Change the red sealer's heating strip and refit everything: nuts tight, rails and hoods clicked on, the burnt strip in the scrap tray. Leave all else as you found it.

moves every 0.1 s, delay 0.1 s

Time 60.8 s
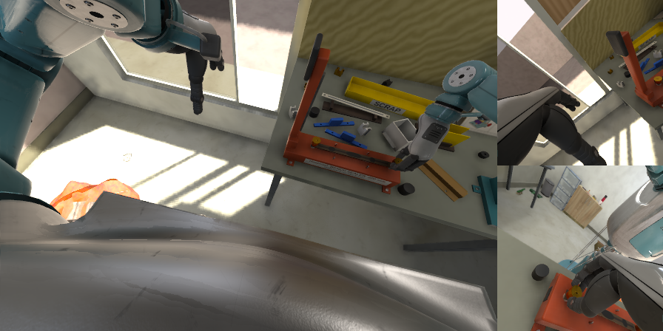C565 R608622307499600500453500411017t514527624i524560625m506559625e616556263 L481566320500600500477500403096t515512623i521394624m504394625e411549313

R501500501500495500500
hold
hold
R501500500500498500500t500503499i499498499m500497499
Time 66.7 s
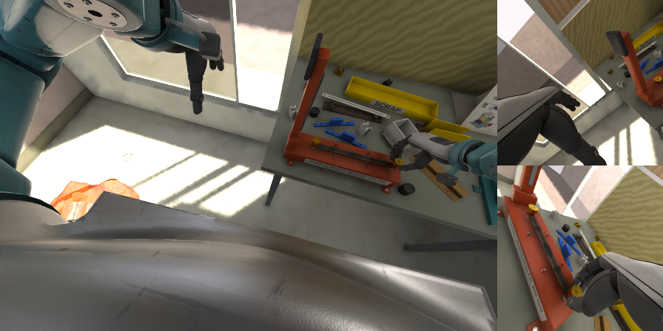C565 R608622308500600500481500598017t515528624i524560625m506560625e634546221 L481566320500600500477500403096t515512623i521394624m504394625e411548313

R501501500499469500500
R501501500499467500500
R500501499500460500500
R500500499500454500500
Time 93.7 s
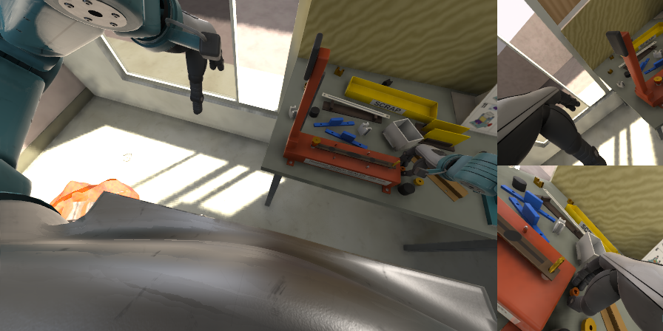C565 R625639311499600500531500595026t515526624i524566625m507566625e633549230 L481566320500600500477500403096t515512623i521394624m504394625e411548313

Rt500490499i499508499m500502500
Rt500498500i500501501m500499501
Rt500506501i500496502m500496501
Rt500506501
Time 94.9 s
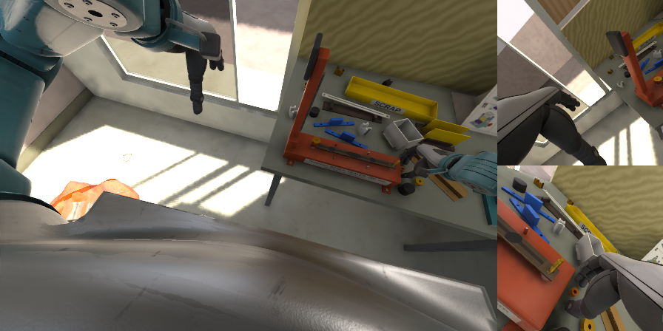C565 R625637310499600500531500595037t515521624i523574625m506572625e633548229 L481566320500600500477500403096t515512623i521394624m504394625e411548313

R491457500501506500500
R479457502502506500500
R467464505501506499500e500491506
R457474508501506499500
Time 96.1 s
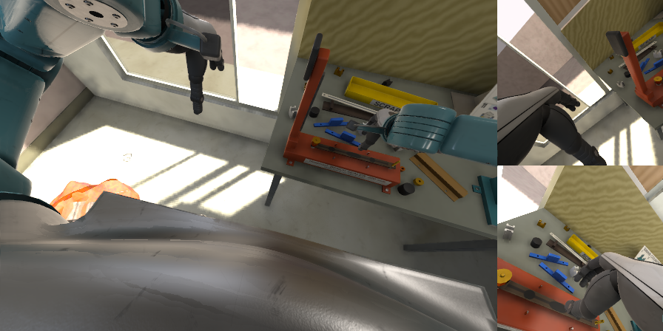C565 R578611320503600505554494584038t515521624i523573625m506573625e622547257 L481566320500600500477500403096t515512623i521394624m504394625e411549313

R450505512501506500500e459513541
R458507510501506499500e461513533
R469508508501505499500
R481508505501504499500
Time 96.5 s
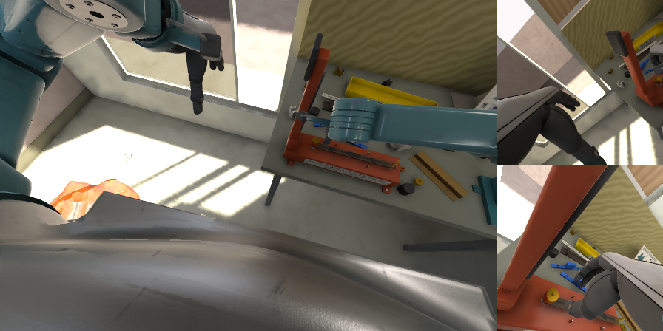C565 R557614325505600506563493578038t515521624i523573625m506573625e606552275 L481566320500600500477500403096t515512623i521394624m504394625e411549313

R491506502
R497504501500501500500
hold
R500500500
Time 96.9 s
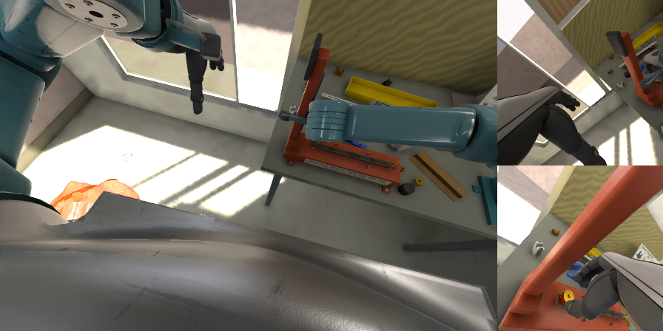C565 R552616326506600506566491575038t515521624i523573625m506573625e599555279 L481566320500600500477500403096t515512623i521394624m504394625e411549313

hold
hold
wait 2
Re501506497
Re502522491
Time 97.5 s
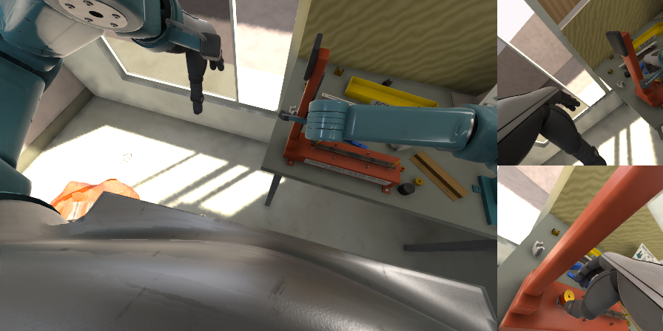C565 R552616326506600506566492575038t515521624i523573625m506573625e599555279 L481566320500600500477500403096t515512623i521394624m504394625e411549313

R500500500e500535486
Re497539484
Re494538483
Re491538482
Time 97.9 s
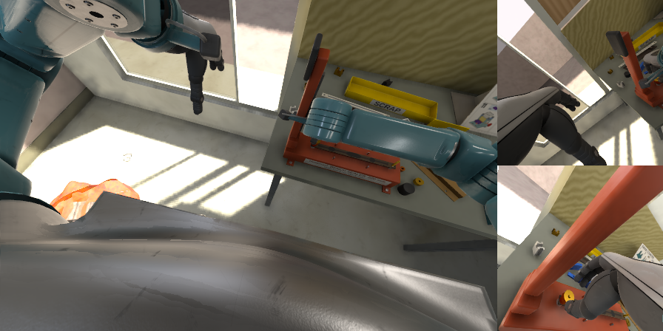C565 R552616326506600506566492575038t515521624i523573625m506573625e599567274 L481566320500600500477500403096t515512623i521394624m504394625e411549313

Re488537482
Re485535481
Re482533481
R499500500501500500500e479531481
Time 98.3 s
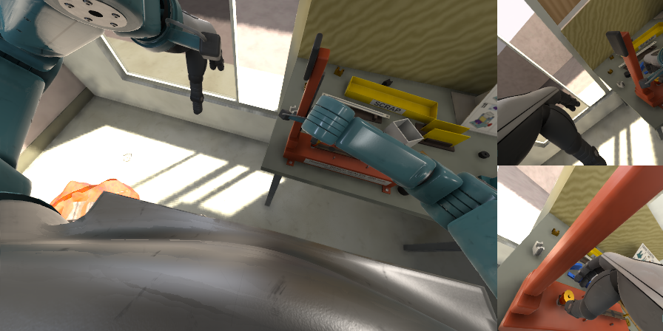C565 R552616326505600506566492575038t515521624i523573625m506573625e594583266 L481566320500600500477500403096t515512623i521394624m504394625e411549313

Re476530481
R500500500e474526482
Re482516488
hold
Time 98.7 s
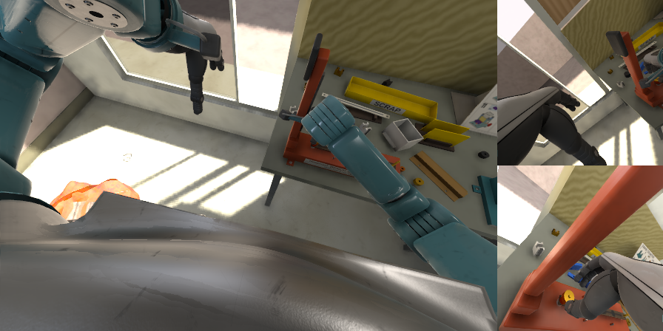C565 R552616326505600506566492575038t515521624i523573625m506573625e584595258 L481566320500600500477500403096t515512623i521394624m504394625e411549313

hold
hold
R500509500t500504500i500495500m500495500
R500516500
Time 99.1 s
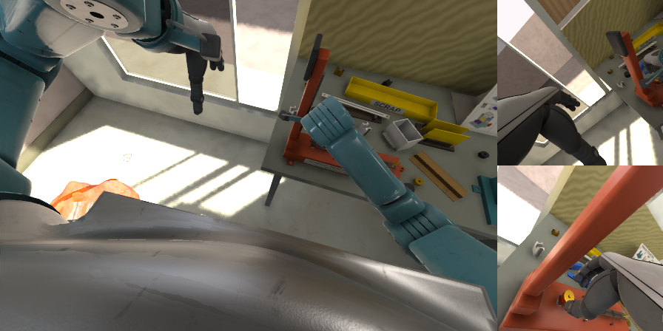C565 R552617327505600507566491575037t515521624i523573625m506573625e582597257 L481566320500600500477500403096t515512623i521394624m504394625e411549313

R500515499t500504500i500495500m500495500
R501510499t500504500i500495500m500495500
Ri500495500m500495500
R500501500t500504500i500495500m500495500
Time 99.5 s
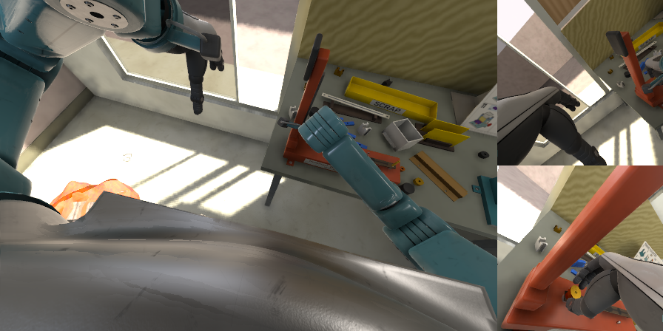C565 R552622326505600507566491575026t515525624i523567626m506566625e583598255 L481566320500600500477500403096t515512623i521394624m504394625e411549313

Rt500499500i500495500m500495500
Ri500495500m500495500
Rt500498500i500495500m500495500
Ri500499500m500497500
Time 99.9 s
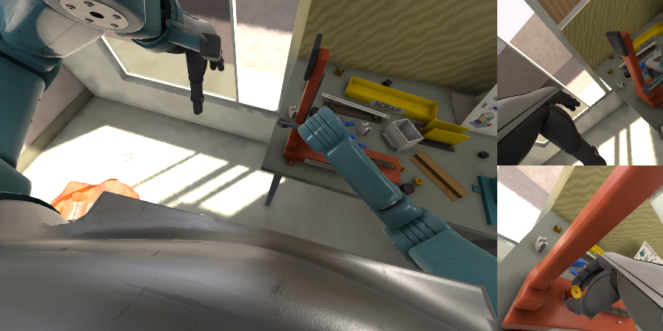C565 R552622326505600507566491575021t515525624i524561626m506561626e582598254 L481566320500600500477500403096t515512623i521394624m504394625e411549313

Rt501508499i500497499m500497499
Rt501515497i499494498m500495497
Rt502520495i498491497m499492496
R500500500500496500500t501512497i499494498m500494497
R500500501500476500500
R500500501500454500500
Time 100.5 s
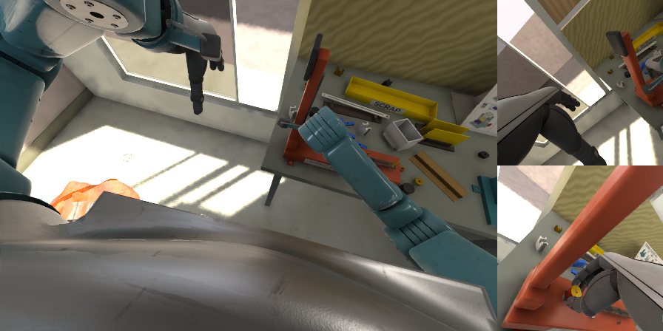C565 R552622326505600507564491576017t515528624i524560626m506559625e583598254 L481566320500600500477500403096t515512623i521394624m504394625e411549313

R500500500500443500500t501512497i499494498e558477479
R500501500500440500500t500514496i499493497m499494497
R500501500500442501500t500516495i498492497m499493496
R500501499499445501500t500517495
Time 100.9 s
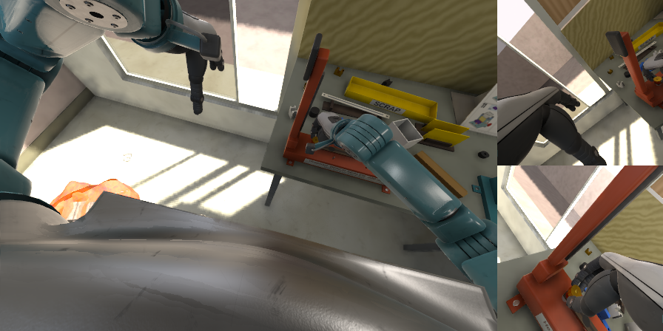C565 R552622327501600508494492599017t516527624i524560625m506559625e604590247 L481566320500600500477500403096t515512623i521394624m504394625e411549313

R500500499499448501500m500493497
R501500500500452501500t500515496i498491497
R501500500500454501500
R501500500500453501500
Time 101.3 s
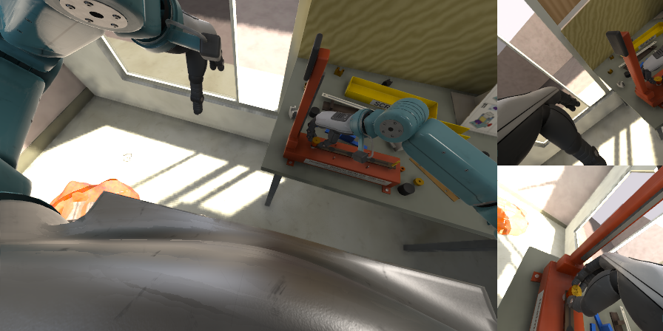C565 R552622326494600505427492568016t516529624i524560625m506560625e614576250 L481566320500600500477500403096t515512623i521394624m504394625e411549313

R501500500500450501500
R501500500500446500500
R500500500500443500500
R500500500500441500500
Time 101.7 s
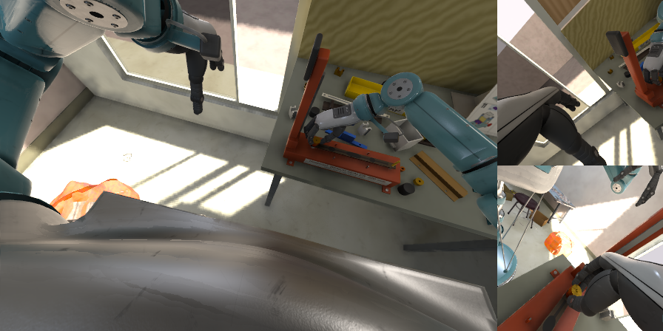C565 R552622326491600500400491502016t516529624i523561625m506560625e606573264 L481566320500600500477500403096t515512623i521394624m504394625e411549313

R500500500500440499500
R501500500500440499500
R501500500500442499500
R501499500500461499500t499515496
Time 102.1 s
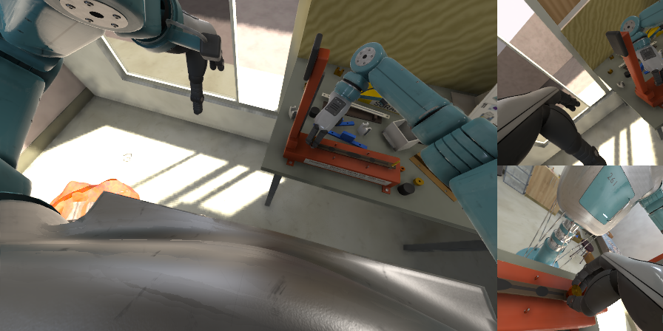C565 R552622326494600494434491425016t516529624i523561625m506560625e583565283 L481566320500600500477500403096t515512623i521394624m504394625e411549313

R501499500500484499500
hold
hold
R501500500500496500500t500513496i499492497m500493497
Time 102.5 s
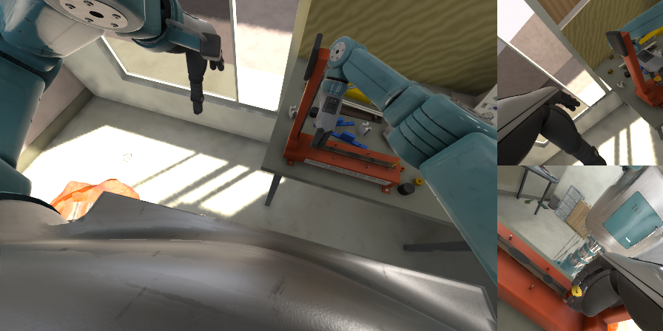C565 R552622326497600492464491407017t515528624i523560625m506560625e571561288 L481566320500600500477500403096t515512623i521394624m504394625e411549313

R501500500500493500500t500506499i500497499m500497499
R501500500500499500500t500499500i500501500m500501500
R501500500500509500500t500499500m500501500
R501501500499529500500t500498500i499502500m500502500
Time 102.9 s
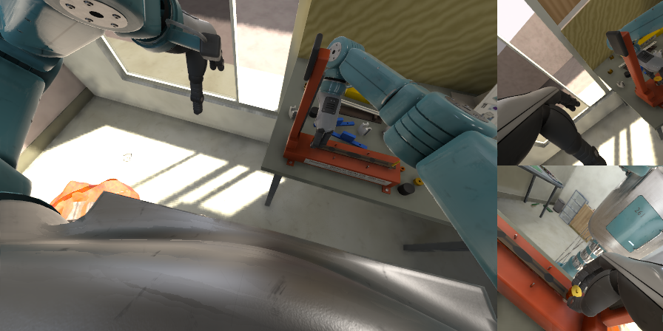C565 R552622326497600492468491406018t515527624i524561625m506561626e570561288 L481566320500600500477500403096t515512623i521394624m504394625e411549313

R501501501498548501500t500498500i500502500m500502500e552516479
R501501501497558504500t501496500i500505500m500504500
R502500500497560507500t501496500i500508500m500508499
R501499500498560506500t501498500i500508500
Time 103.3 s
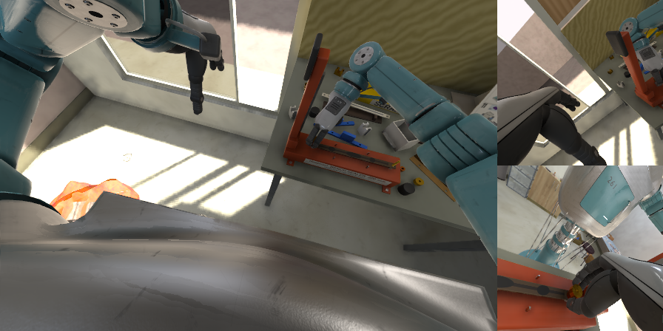C565 R552622326491599493421488440024t514525624i523564626m506564626e588567280 L481566320500600500477500403096t515512623i521394624m504394625e411549313

R501499499499560503500i500504500m500504500e553519441
R500499498500556502500t500501500
R500500498501551501500
R499500499501547501500
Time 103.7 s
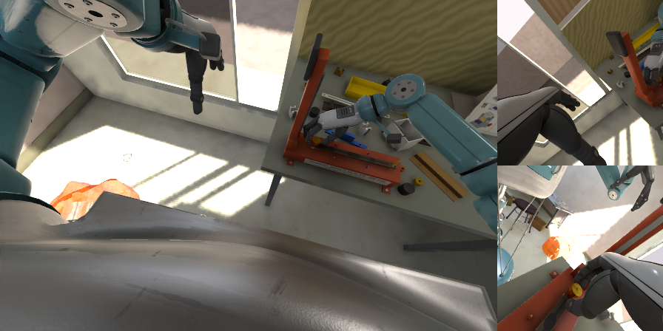C565 R552622326485599503403484520033t515523624i523571626m506571625e610575258 L481566320500600500477500403096t515512623i521394624m504394625e411549313

R497499499501544501500e509512469
R497499498500543501500
R498499500498545500500
R499499502496549498500
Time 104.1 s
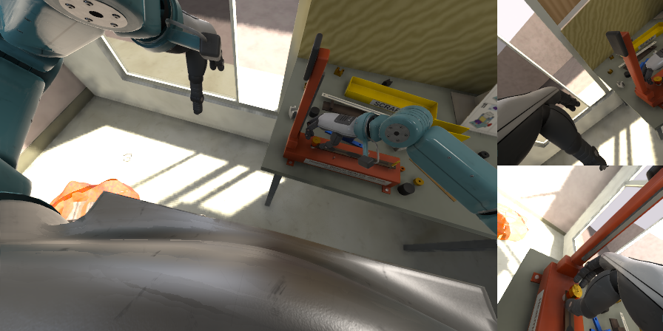C565 R552622326490599512436485575032t515523624i523571625m506570625e615580245 L481566320500600500477500403096t515512623i521394624m504394625e411549313

R499499503495553498500
R500499502496557499500
R501500501498560499500
R500500500499561499500
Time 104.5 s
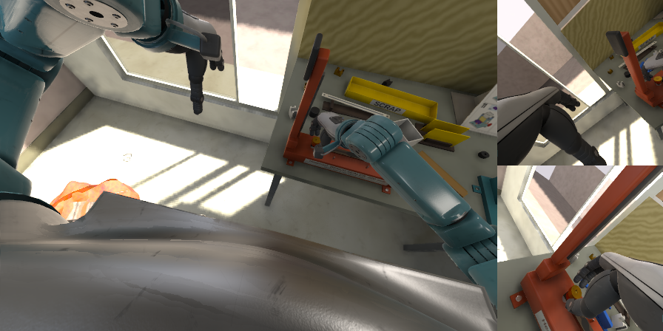C565 R552622327499600509504491599032t515523624i523571625m506570625e601593246 L481566320500600500477500403096t515512623i521394624m504394625e411549313

R499500500499549499500
R499500499499526499500
hold
hold
